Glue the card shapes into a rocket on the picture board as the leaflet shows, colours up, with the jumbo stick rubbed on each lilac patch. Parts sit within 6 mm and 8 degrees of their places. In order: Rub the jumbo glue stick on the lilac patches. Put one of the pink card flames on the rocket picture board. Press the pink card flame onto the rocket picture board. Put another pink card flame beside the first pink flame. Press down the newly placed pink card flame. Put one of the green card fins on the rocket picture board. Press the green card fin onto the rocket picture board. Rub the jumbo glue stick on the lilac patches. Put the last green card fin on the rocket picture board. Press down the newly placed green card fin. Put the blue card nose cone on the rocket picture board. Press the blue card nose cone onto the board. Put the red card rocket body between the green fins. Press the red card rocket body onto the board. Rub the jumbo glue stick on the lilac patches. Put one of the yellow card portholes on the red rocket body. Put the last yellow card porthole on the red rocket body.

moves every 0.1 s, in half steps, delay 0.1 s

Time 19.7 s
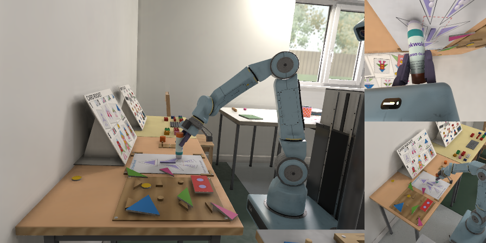C511 R501570486446581477542502409028e596484480

R494506501
R498504493
R496504486
R495504481
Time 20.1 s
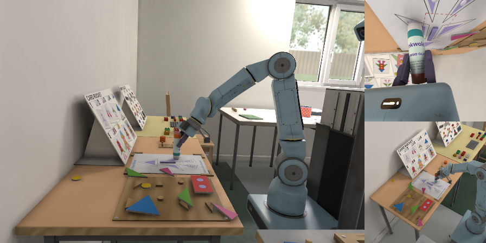C511 R500571485445581478541503409028e593484481

R493504479
R492504478
R492504481
R488504486
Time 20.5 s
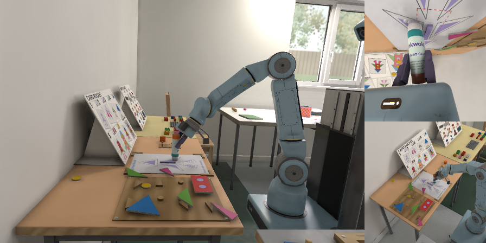C511 R498571481445581478541503409028e593484480

R483504492
R481504495
R480504497
R480504497502500501500
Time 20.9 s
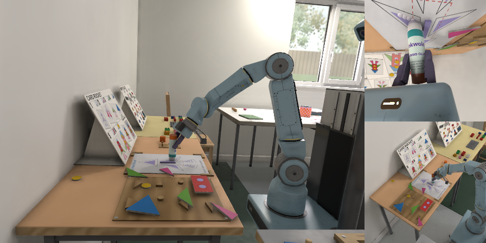C511 R495571480445581477541502409028e590485480

R481504498
R493504502
R507504508
R514504511
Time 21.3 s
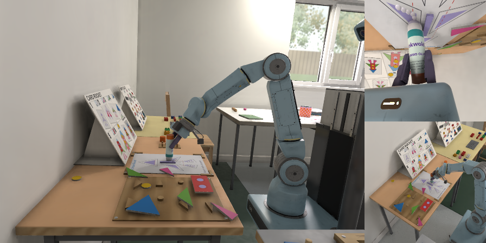C511 R493571480445580478541503409028e588486480

R517504511501500498500
R518504512
R517504511
R511504506
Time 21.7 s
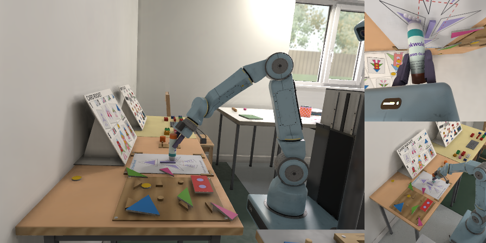C511 R496571482445580478541504409028e591485481

hold
R502504501
hold
R502502501
R502494501
R502482504
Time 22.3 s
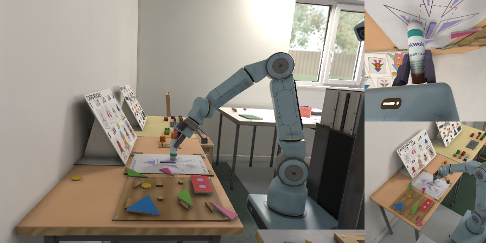C511 R497571483445580478541503409028e591485481

R498472512497506497500
R497472523490518497500
R495480535478536495500
R493488543465554492500
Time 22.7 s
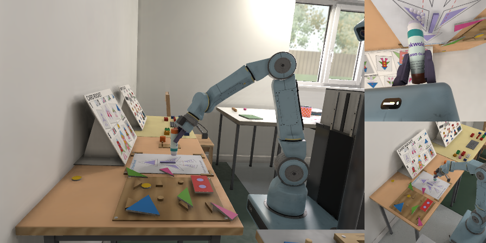C511 R496565486444580479532498405028e593484480

R492496548455568492500
R491500549452572492500
R492502548449574493500
R491504549445574492500
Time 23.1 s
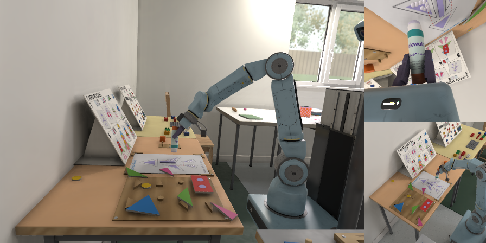C511 R494565498439577482476460412028e592485482

R494504546445572492500
R492506548444572493500
R494508546445570495500
R492510548443570495500
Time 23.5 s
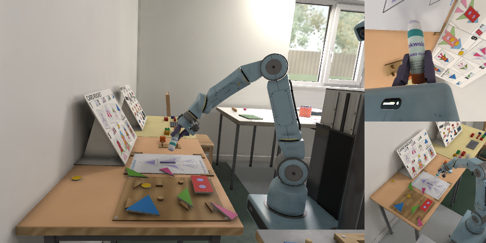C511 R493566507434574484440436452028e589485484

R494510546441570496500
R494510546438568497500
R495510545438566497500
R494512546437566498500
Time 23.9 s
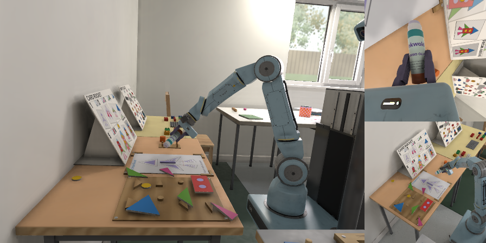C511 R491568517429569487430432519028e585487487

R494514546437566498500
R494514549434566499500
R491516549433562500500
R493518551435560501500
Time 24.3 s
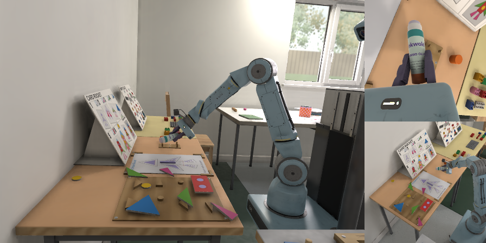C511 R490571527425565490453457577028e580489490

R492520548440554501500
R495520542450544501500
R495524535466530501500
R498524524482516501500
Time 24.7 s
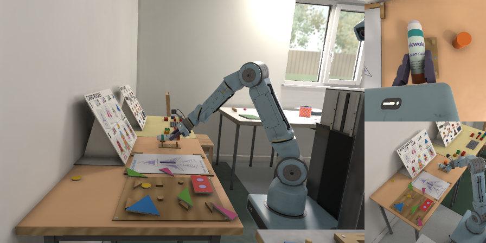C511 R488575537421561492487495599028e573493495

R498526512494506501500
R500526503
R500524500500500500500
R500516500
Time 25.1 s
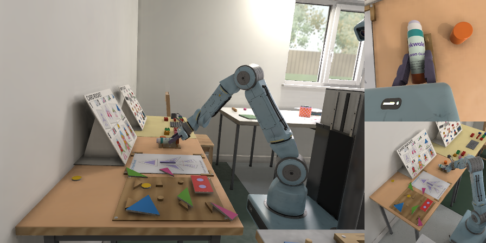C511 R488581540421561493491500600028e569496498

R500512500
R501508498
hold
hold
hold
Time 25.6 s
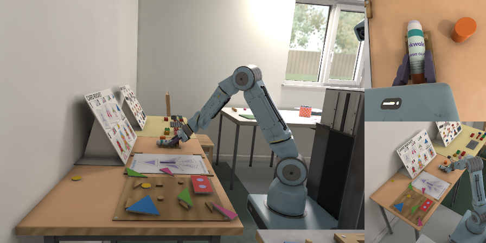C511 R488583540421561493492500600028e568497499

R500502500500500500516
hold
hold
hold
hold
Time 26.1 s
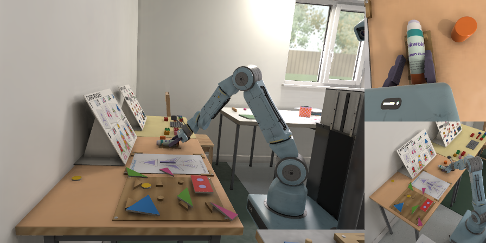C511 R488583540421561493492500600045e568497499

hold
R500498500
R500492503
R500482503
R500470503
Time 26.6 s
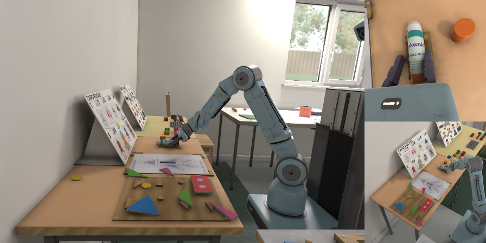C511 R488582540421561493491500600045e568496499

R499462489503498500500
R498458470507494501500
R496460438520482498500
R496468409536464493500
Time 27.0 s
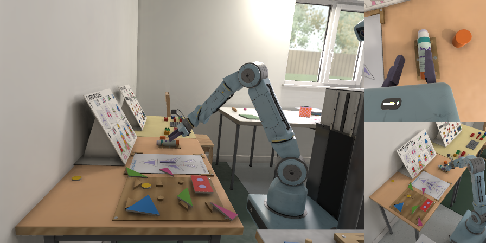C511 R488574536421561493488496599044e573493495

R495478388548450488500
R496488384553440481500
R496494387550438479500
R497498398542440477500
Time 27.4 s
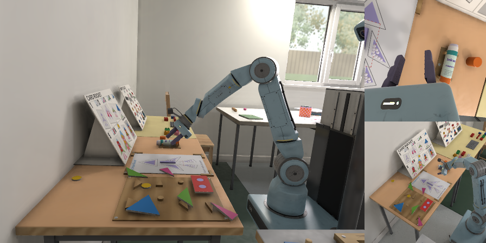C511 R487570512432572488450466580045e580489485

R499500405536440475500
R499502402533434472500
R500504392531426471500
R500508392525422469500
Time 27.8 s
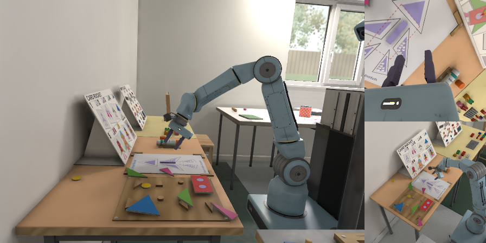C511 R487570490454587482415463536045e580488477

R502508389518418465500
R504512390509418463500
R504512393500422462500
R502514402493432464500
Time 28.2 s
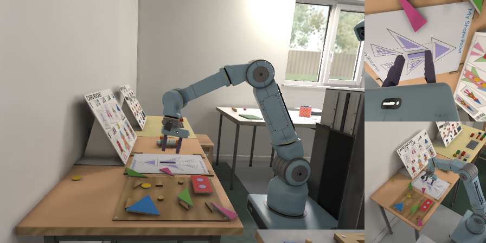C511 R488572466491597475404485476045e570492472

R500516413490444471500
R502518437491466480500
R500518462495486491500
R501510483497496497500
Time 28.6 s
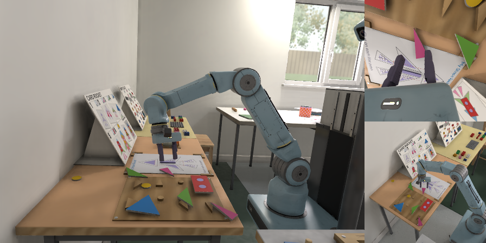C511 R488575450518594472416500445045e557501468

R501504493498498499500
R500500500
hold
hold
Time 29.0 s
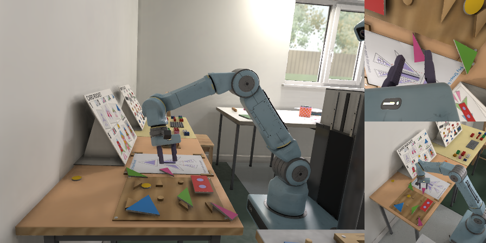C511 R488576449519594472417500444045e555502467

R500510503500500500492
R503518505
R503524505
R502524507
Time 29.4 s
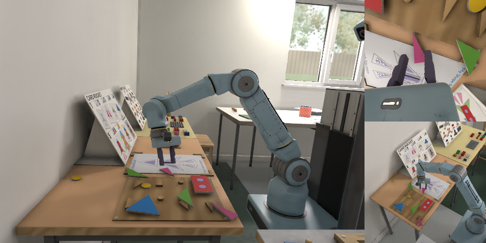C511 R489578449519594472417500444037e555502467

R502522507
R503518505
R503518503
R500520503
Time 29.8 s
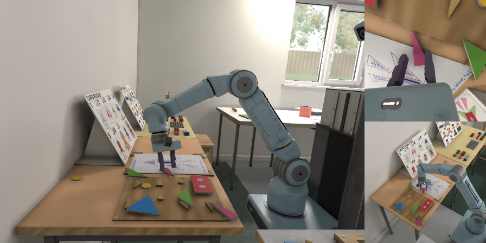C511 R489583450519594472417500444037e554503468

R502514501
R502506501
hold
R500502500
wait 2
R500502500500500500490
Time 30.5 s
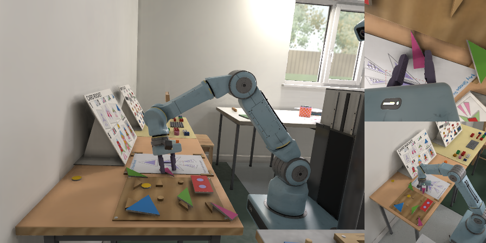C511 R489585451519594472417500444037e554503468

R500502500500500500490
R500502500500500500490
R500502500500500500491
hold
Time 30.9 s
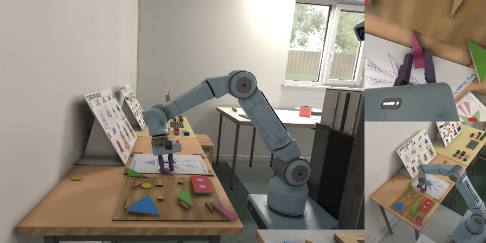C511 R489585451519594472417500444025e554503468

hold
hold
R500502500500500500494
R500498500
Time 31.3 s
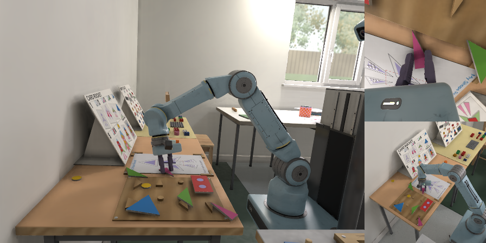C511 R489585451519594472417500444024e554503468

R500490497
R503476500500496503500
R507466503499490507500
R511466512496474517500
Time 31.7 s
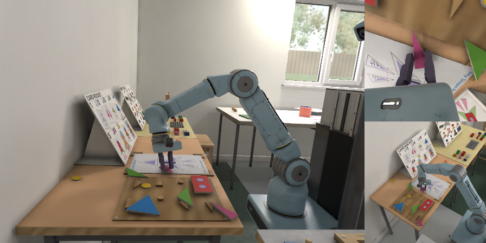C511 R490582451518594472419498442023e555502468

R513474516496450530500
R516480518497432539500
R518484519502420542500
R517488521506414543500
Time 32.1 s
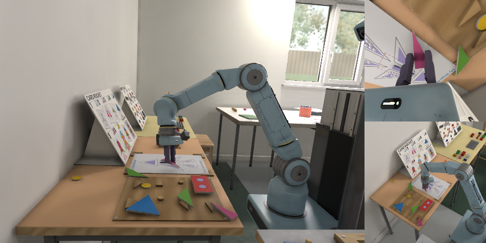C511 R493577454506596474450481415023e563496471

R516492518509412543500
R516494518513410538500
R516494518515412535500
R518494519518410532500
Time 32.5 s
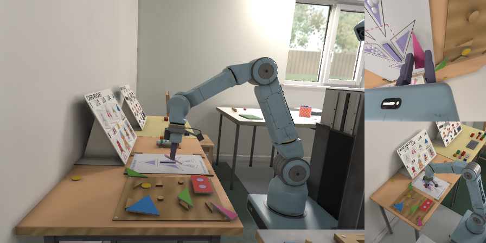C511 R496575458491598481519483403023e573491475

R518496519522408530500
R517498517524410527500
R518498519528410525500
R518498519530410524500
